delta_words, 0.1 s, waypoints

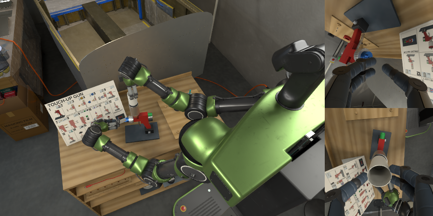R -166 783 706, -1 100 1, 38 1 -92, 39, tips 0 -29 145, 12 27 146, -12 28 146. L -282 991 669, 54 54 65, -84 25 49, 11, tips 0 15 146, 12 -13 146, -12 -13 147. Base. Camera 2066, -1 79 61, 100 1 0

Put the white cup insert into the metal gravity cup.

R right 2 down 6 near 8 tipaway 7 tipleft 3 close 14t500507499i500494499m500494499 L right 0 open 1t500500500i500499500m500500500 B500500500
